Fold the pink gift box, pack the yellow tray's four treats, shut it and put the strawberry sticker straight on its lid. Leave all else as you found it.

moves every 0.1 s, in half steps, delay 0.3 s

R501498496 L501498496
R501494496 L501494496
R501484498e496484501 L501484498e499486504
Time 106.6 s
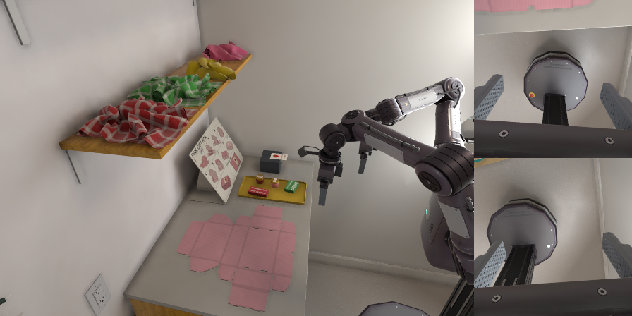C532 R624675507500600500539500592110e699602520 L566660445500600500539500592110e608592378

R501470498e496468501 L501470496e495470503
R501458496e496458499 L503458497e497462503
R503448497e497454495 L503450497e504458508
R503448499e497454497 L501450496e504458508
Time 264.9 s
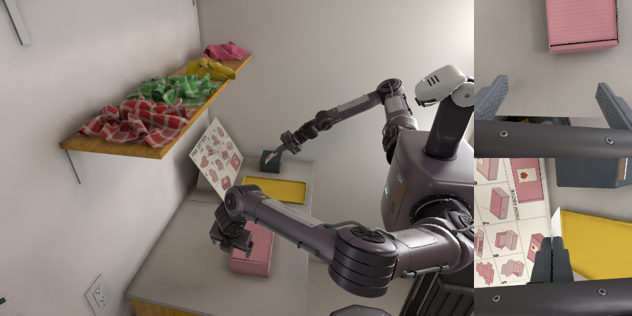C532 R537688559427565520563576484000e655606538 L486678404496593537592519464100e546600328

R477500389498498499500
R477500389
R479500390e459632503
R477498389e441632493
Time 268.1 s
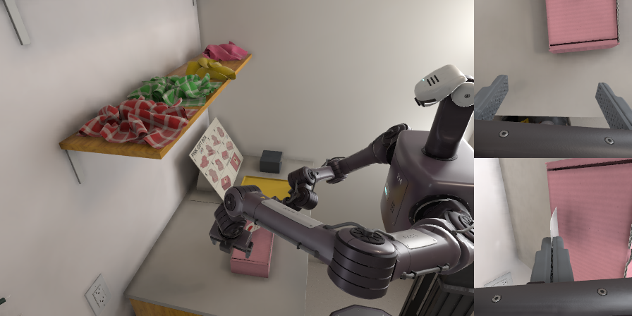C532 R508695447426565517564576486000e595677502 L486678404496593537592519464100e546600328

R492520506
R496516505
R503508503
R511508499
R513512498
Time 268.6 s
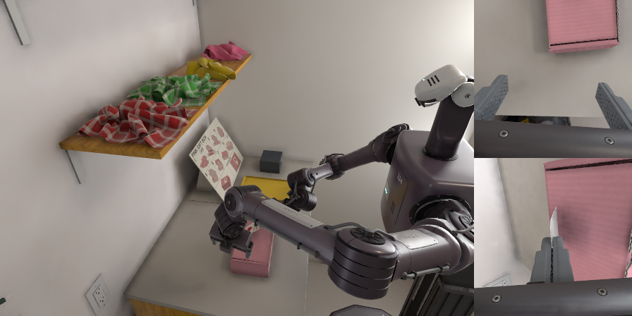C532 R507697447426565517564576486000e593673506 L486678404496593537592519464100e546600328

R513514498
R513518498
R513520498
R511518497
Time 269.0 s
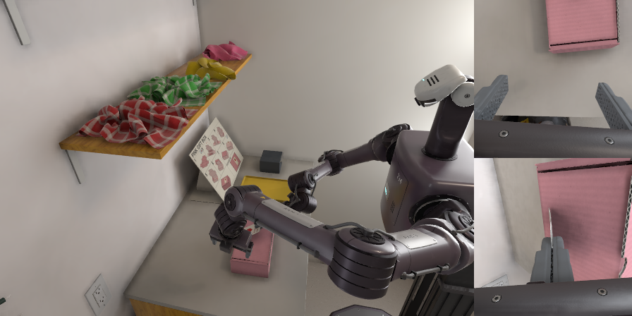C532 R508700447426565517564576486000e593671508 L486678404496593537592519464100e546600328

R511518499
R509516499
R506512500
R504506501
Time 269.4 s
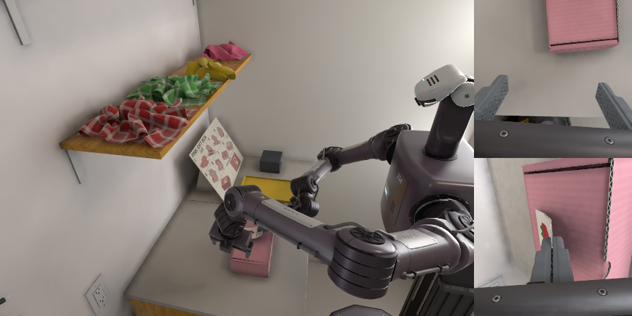C532 R510704447426565517564576486000e593668511 L486678404496593537592519464100e546600328

R504502501
hold
hold
hold
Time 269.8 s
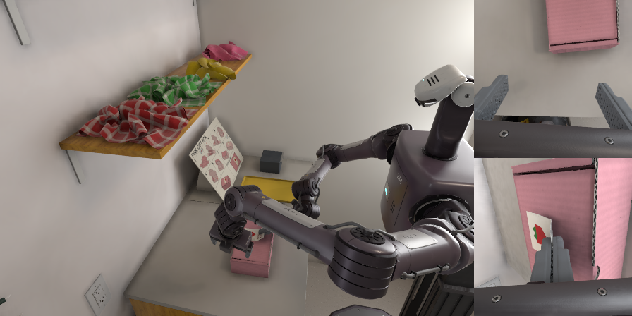C532 R511708447426565517564576486000e592665513 L486678404496593537592519464100e546600328

hold
hold
R504498501
hold
hold
R504498501500500500516
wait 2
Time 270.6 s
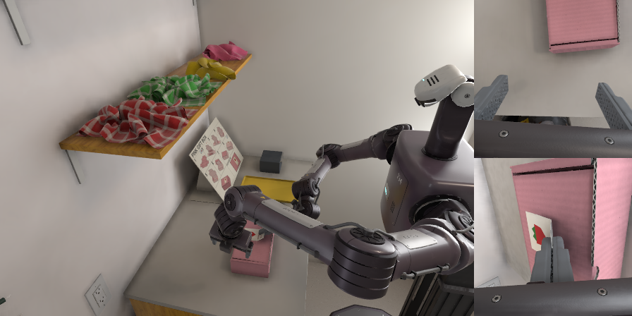C532 R511708447426565516564576486000e592665513 L486678404496593537592519464100e546600328

hold
R504502499500500500500
hold
hold
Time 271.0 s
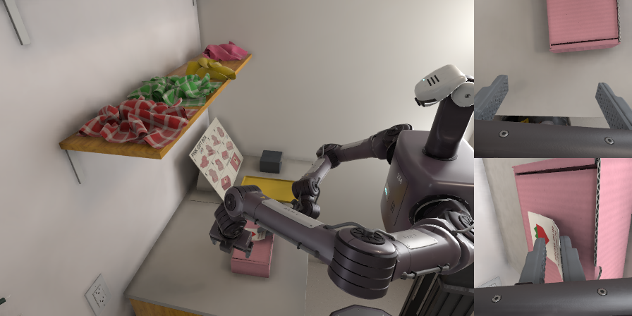C532 R511707447426565517564576486016e592665513 L486678404496593537592519464100e546600328

hold
R504500499
R504498499
R504498499
R507496498
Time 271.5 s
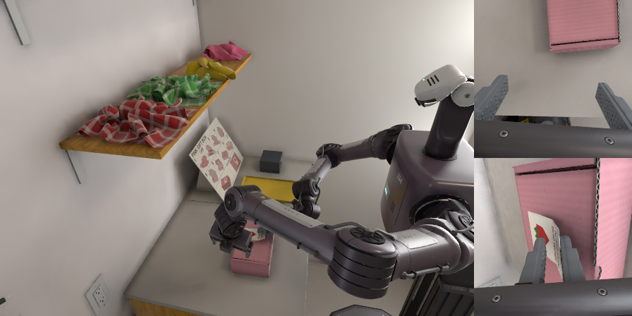C532 R511707447426565517563576486016e592665513 L486678404496593537592519464100e546600328

R516494497
R527490496
R533486494
R539484492
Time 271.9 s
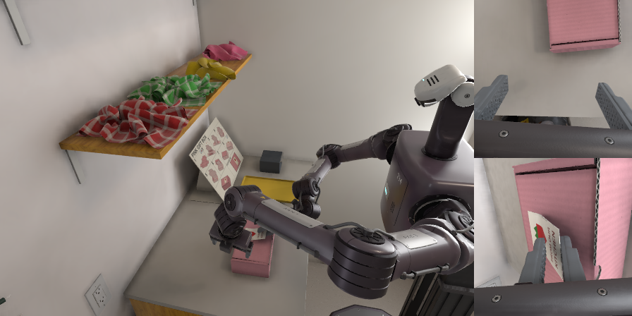C532 R512707447426565517564576486016e592666513 L486678404496593537592519464100e546600328

R528478492
R507468498
R484472505
R463486511
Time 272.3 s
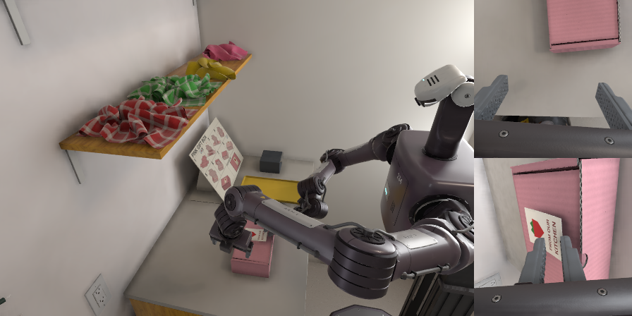C532 R517705446426565516564576486016e597672511 L486678404496593537592519464100e546600328

R460496512
hold
hold
hold
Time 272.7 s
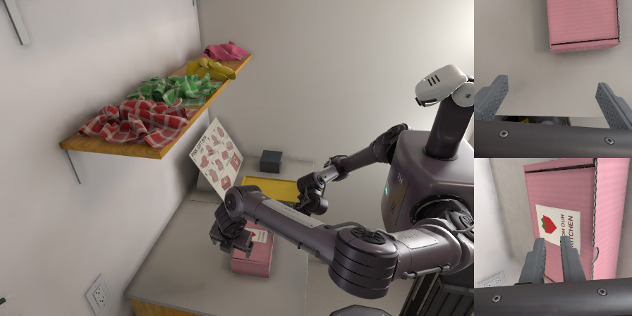C532 R515700446426565516564576486016e598677507 L486678404496593537592519464100e546600328

hold
R502498501
hold
R500498500
